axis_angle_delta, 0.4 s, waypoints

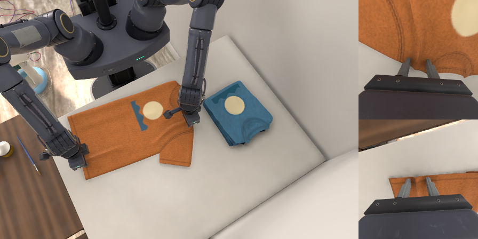R 476 -319 835, 0 0 -100, -100 9 -1, 40. L 514 115 834, 0 0 -100, -100 9 0, 41. Base. Camera 853 -122 1880, -32 18 -93, 46 89 2

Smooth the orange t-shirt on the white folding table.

right position: -0.4 0.0 -0.2; rotation: -0.22 -0.97 -0.14 0.4; gripper: 3.6
left position: -0.4 0.0 -0.2; rotation: -0.15 -0.98 -0.11 0.5; gripper: 3.5
base: -0.1 0.0 0.0
